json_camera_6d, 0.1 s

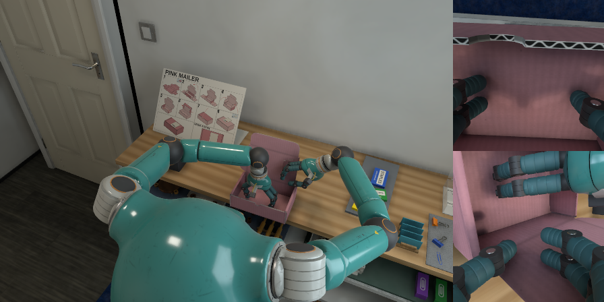R 229 104 1349, -64 36 67, -66 -72 -24, 22, tips 0 -20 145, 12 20 147, -12 19 147. L 126 184 1395, 8 69 72, -91 -25 34, 79, tips 0 49 145, 12 -47 146, -12 -48 147. Base. Camera 1890, -1 -76 -65
{"right": {"position": [0.229, 0.104, 1.349], "rotation": [-0.394, 0.596, -0.700, -0.656, -0.716, -0.240], "gripper": 0.022, "thumb": [0.000, -0.020, 0.145], "index": [0.012, 0.020, 0.147], "middle": [-0.012, 0.019, 0.147]}, "left": {"position": [0.126, 0.184, 1.395], "rotation": [-0.415, 0.681, -0.603, -0.906, -0.252, 0.340], "gripper": 0.079, "thumb": [0.000, 0.049, 0.145], "index": [0.012, -0.047, 0.146], "middle": [-0.012, -0.048, 0.147]}, "base": [0.000, 0.000, 0.000]}

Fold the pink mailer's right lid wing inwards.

{"right": {"position": [0.230, 0.108, 1.347], "rotation": [-0.396, 0.597, -0.698, -0.657, -0.716, -0.239], "gripper": 0.024, "thumb": [0.000, -0.020, 0.146], "index": [0.012, 0.020, 0.146], "middle": [-0.012, 0.022, 0.147]}, "left": {"position": [0.127, 0.193, 1.401], "rotation": [-0.416, 0.682, -0.601, -0.908, -0.274, 0.318], "gripper": 0.088, "thumb": [0.000, 0.049, 0.145], "index": [0.012, -0.064, 0.146], "middle": [-0.012, -0.048, 0.147]}, "base": [0.000, 0.000, 0.000]}
